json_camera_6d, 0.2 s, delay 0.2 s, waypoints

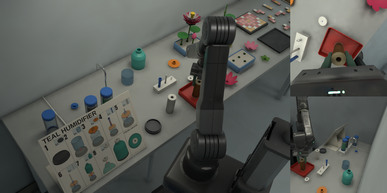R 278 -62 1615, -6 66 75, 95 26 -15, 40. Base. Camera 1251, 6 -66 -75
{"arm": {"position": [0.278, -0.062, 1.615], "rotation": [0.292, -0.708, 0.643, 0.955, 0.258, -0.150], "gripper": 0.040}, "base": [0.000, 0.000, 0.000]}

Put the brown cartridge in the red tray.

{"arm": {"position": [0.278, -0.060, 1.615], "rotation": [0.285, -0.707, 0.647, 0.956, 0.253, -0.145], "gripper": 0.064}, "base": [0.000, 0.000, 0.000]}
